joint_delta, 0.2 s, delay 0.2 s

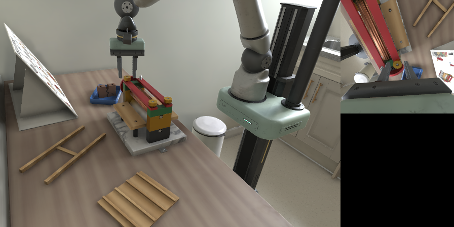R joints 3 25 -15 98 8 58 86, 540 -129 178, 0 0 -100, 96 -28 0, 38. Torso joints 498. Base. Camera 851 637 506, -48 -72 -50, -86 51 8

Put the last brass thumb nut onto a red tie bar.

R539471516503483523354500 B500500500
